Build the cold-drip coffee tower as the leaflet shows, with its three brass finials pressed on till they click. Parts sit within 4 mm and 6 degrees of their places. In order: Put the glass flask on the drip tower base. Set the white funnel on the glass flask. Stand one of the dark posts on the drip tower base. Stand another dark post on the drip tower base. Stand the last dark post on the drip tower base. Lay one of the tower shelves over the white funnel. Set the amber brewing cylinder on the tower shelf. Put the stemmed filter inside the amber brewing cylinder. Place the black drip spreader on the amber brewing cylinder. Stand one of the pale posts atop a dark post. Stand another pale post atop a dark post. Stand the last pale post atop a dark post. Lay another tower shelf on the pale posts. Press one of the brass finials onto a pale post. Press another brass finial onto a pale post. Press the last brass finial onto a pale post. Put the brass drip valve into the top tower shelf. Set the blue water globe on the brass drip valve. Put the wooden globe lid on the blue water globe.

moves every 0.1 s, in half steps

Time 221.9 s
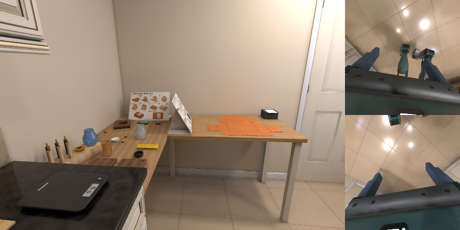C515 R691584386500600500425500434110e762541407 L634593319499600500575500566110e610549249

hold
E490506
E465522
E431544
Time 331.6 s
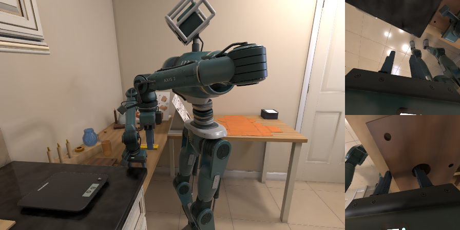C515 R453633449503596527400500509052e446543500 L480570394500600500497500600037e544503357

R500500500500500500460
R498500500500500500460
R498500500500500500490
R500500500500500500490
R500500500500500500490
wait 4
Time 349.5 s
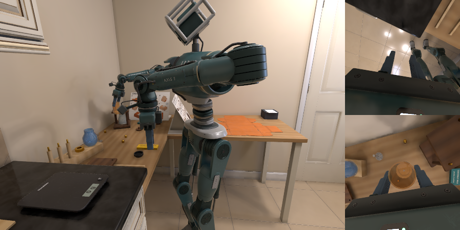C515 R388575592466594504515501599057e478514612 L480570394500600500497500600037e544503357

R493476609502516500500e514510503
R493476609500516500500e508508501
R491478609500516500500
R491480609500516500500
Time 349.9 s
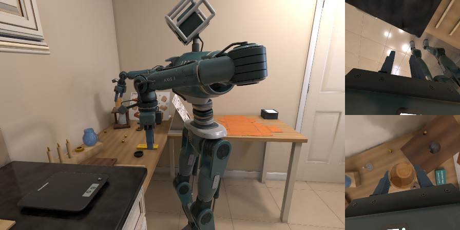C515 R387571615467594509527500596057e480515613 L480569394500600500497500600037e544503357

R491480609500516500500
R493486607500516500500
R494500597502514502500
R493514581502512502500
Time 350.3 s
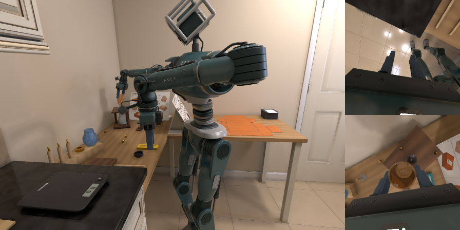C515 R385568637468594512537501593057e475513611 L480570394500600500497500600037e544503357

R495524552
R496528528
R499520510
hold
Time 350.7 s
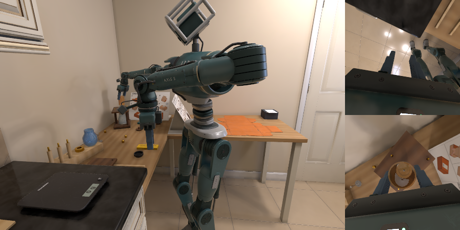C515 R385573645468594514540500592057e471512610 L480570394500600500497500600037e544503357

hold
hold
R500500500
R498504500
R496508500
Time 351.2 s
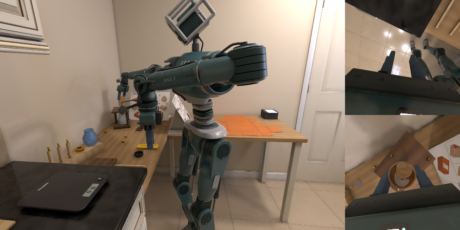C515 R384574645468594514540500592057e471512610 L480570394500600500497500600037e544503357

R496508500
R496508500502500500500
R494508500
R494510500
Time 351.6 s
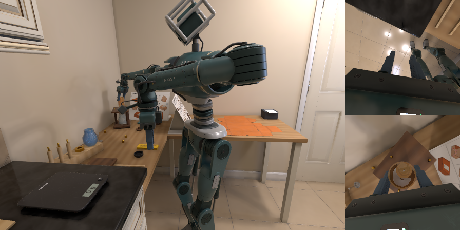C515 R383576645468594514540499592057e470512609 L480570394500600500497500600037e544503357

R496510500
R498510502
R498508500
R498510500
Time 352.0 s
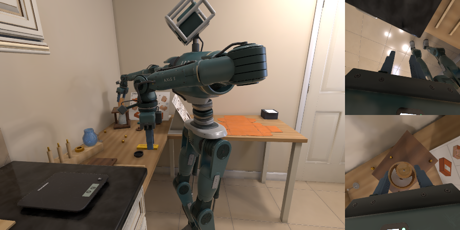C515 R383578645468594514540499592057e468512608 L480570394500600500497500600037e544503357

R500510500
R500510500
R500510500
R500510500
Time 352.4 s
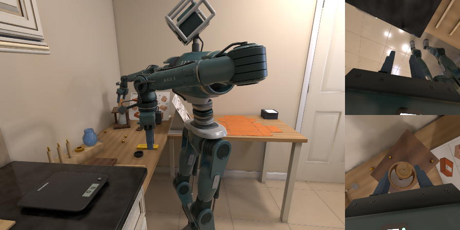C515 R383580645469594514540499592057e467513607 L480570394500600500497500600037e544503357

R500510500502500498500
R500510498
R500510500500500500500
R500508500
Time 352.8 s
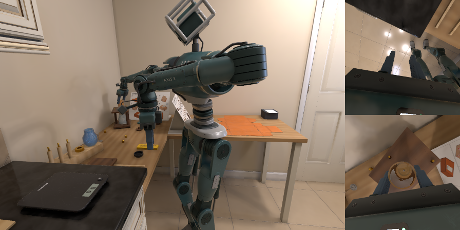C515 R383582645469594515540499592057e466513607 L480570394500600500497500600037e544503357

R502506500
hold
R500502500
hold
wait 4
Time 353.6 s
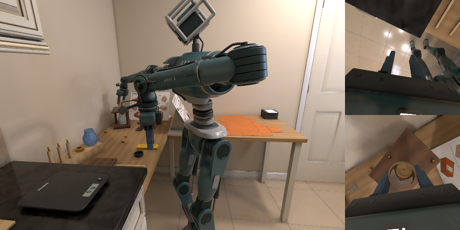C515 R383582645469594515540498592057e466513607 L480570394500600500497500600037e544503357

R500502500500500500524
hold
hold
hold
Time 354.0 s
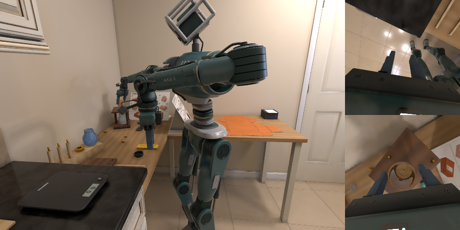C515 R383583645469594515540498592081e467513607 L480570394500600500497500600037e544503357

hold
hold
R500498500
R502478502
R502452500500500500493
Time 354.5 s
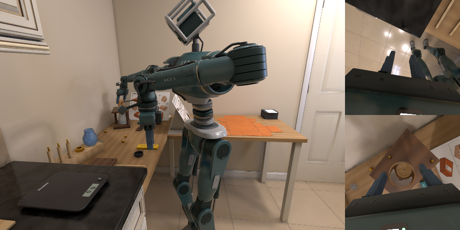C515 R383580645469594515540498592081e467513607 L479570394500600500497500600037e544503357

R499426490
R495414478498500498500
R486442445498500498493
R478482411
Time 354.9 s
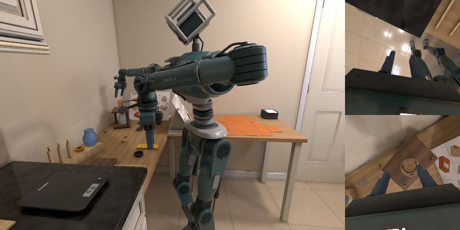C515 R381566637469594514540499592067e470511609 L480570394500600500497500600037e544503357

R475516395500500498493
R475530393
R475538393498500496493
R475538393
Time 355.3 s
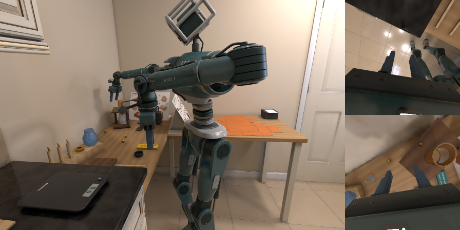C515 R376572615471595514540499592053e467511607 L480570394500600500497500600037e544503357

R473538396498500498493
R475538395498500498500
R475538393498500498493e452492467 Le502500500
R475538395
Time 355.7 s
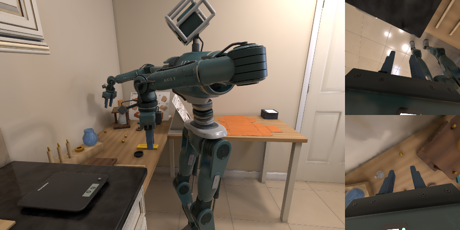C515 R370581593472595513540499592039e459511602 L480570394500600500497500600037e544503357

R473536396498500498493
R475540395
R473540398498500498496
R475546399
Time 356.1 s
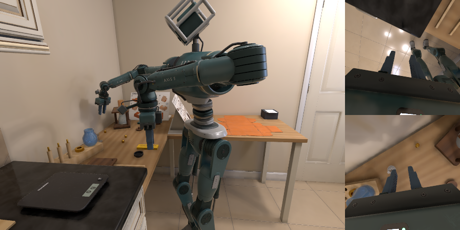C515 R365589572473596512540500592028e447511592 L480570394500600500497500600037e544503357

R478558407498500498500
R480570417
R484578439498500498500
R489576459
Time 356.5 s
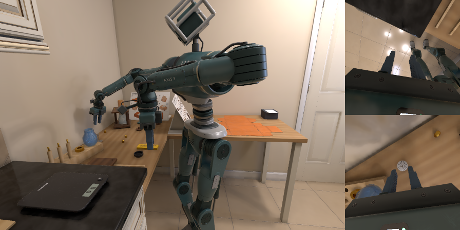C515 R361604556475596511540500592028e438517578 L480570394500600500497500600037e544503357

R495564478
R497548490
R500526498
R500510500
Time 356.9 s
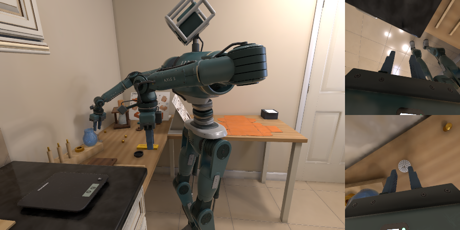C515 R361612554475596511540500592028e436523573 L480570394500600500497500600037e544503357

hold
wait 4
R498498500
hold
hold
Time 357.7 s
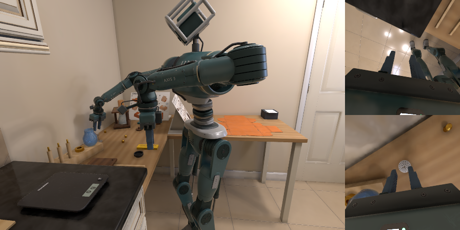C515 R361612554475596511540501592028e436523573 L480570394500600500497500600037e544503357

hold
R502516500
R506532500502500500500
R506544500
R502544500
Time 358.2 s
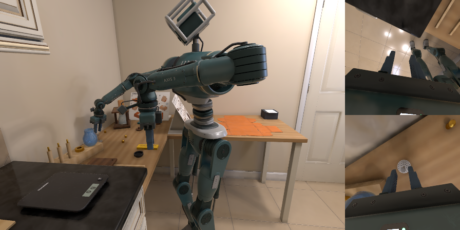C515 R361618554475596511540500592028e436526571 L480570394500600500497500600037e544503357

R500538500
R500528500
R500514500
hold
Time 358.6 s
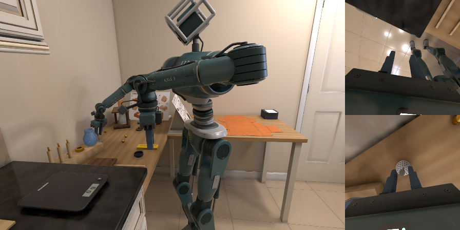C515 R361624554475596511540500592028e435530568 L480570394500600500497500600037e544503357

hold
hold
R500498500500500500472
hold
R500500500
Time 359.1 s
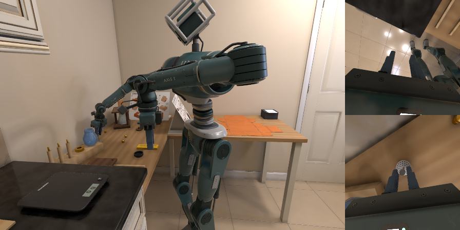C515 R361624554475596511540500592017e435530568 L480570394500600500497500600037e544503357

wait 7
R500502500
hold
hold
R500478500
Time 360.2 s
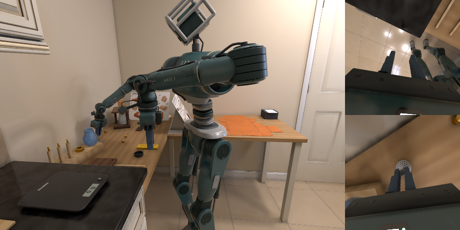C515 R361624554475596511540500592011e435530568 L480570394500600500497500600037e544503357

R500450502e497464520
R501416508500504500500e502446534
R505400516500506498500e511440543
R510394535498506500500
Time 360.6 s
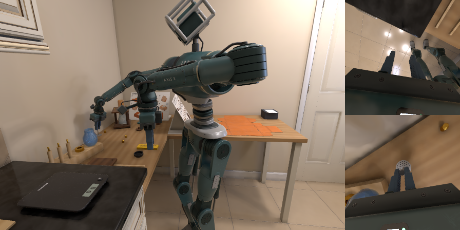C515 R362609555475596512542500591011e436520575 L480570394500600500497500600037e544503357

R516404555500506500500
R519414575500508500500
R522426585500508498500
R524438593500508498500
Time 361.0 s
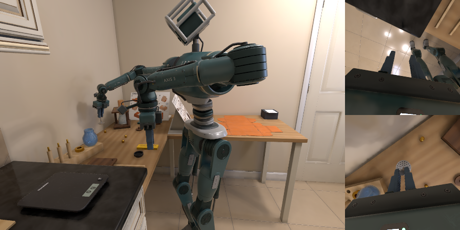C515 R365590569476596513547500588011e445512588 L480570394500600500497500600037e544503357

R526444596500508500500
R527446598500508500500
R527448598500506500500
R527446598500506500500
